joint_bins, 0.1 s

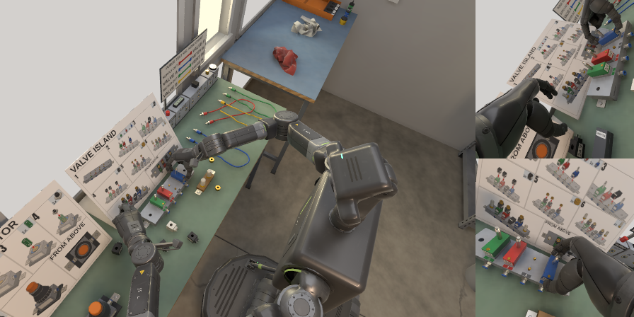R joints 63 41 -72 101 41 -62 69, 538 -115 60, -1 26 -97, 100 -1 -1, 58, tips 14 10 125, 24 83 125, 6 83 126, -10 42 57, -22 41 52. L joints 87 55 -107 110 6 -26 64, 554 163 108, 51 -6 -86, -63 65 -42, 65, tips 15 -7 124, 23 -87 125, 7 -86 125, -10 -40 66, -22 -39 59. Torso joints 289. Base. Camera 195 440 1065, 14 -59 -79, -88 -44 17

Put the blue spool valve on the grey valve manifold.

128 128 128 128 128 128 128 186 128 129 128 128 127 128 128 126 128 128 128 129 128 127 129 128 128 128 128 128 128 128 171 128 128 128 128 128 128 128 128 128 128 128 128 128 128 128 128 128 128 128
